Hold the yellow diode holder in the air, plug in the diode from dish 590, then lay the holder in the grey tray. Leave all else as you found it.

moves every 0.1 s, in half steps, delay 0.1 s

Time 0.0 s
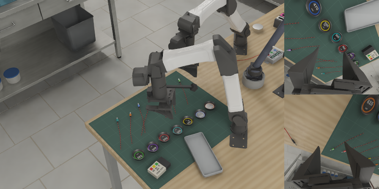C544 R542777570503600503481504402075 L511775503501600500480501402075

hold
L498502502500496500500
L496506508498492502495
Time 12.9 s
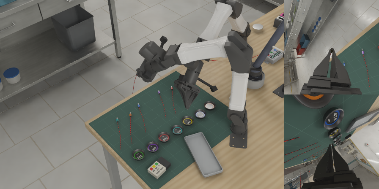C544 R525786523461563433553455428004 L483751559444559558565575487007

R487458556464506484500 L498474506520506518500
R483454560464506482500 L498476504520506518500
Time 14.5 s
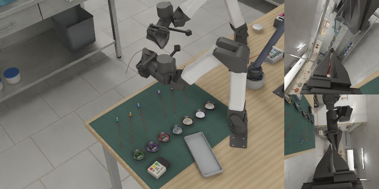C544 R500743571466503406508401494004 L488736565440490579507598518007

R470472508478500486500 L506494514508502522500
R480484496488500492500 L500496510506502512500
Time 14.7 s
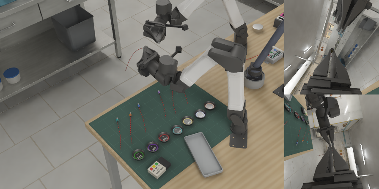C544 R496738574465494406501400506004 L489734567442479579495597522007

R488492498494500498500
hold
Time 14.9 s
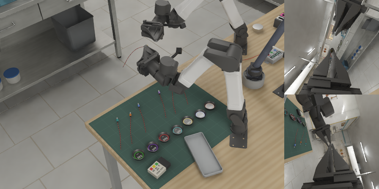C544 R494736573465492407498400509004 L489734568443477579493597523007

R498498500 L500496504500500502500
R498498500500500500500
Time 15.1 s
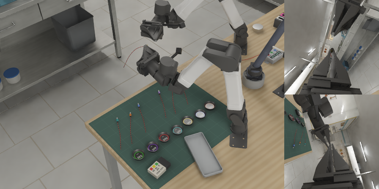C544 R494736573465492407499400510004 L489734568443477579492597523007

R498500500
hold
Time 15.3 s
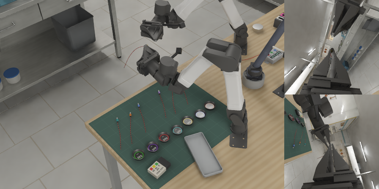C544 R494736573465491407499400510004 L490734568443477579492597523007

hold
hold
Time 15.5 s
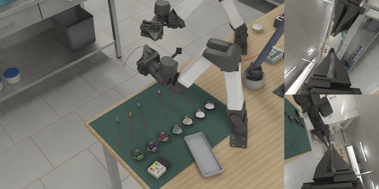C544 R494736573465492407499400510004 L490734568443477579492597523007

hold
R494502494498500498500
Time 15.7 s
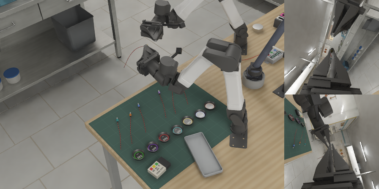C544 R494736573465492407499400510004 L490734568443477579492597523007

R490506490496500496500
R482512488496500494500
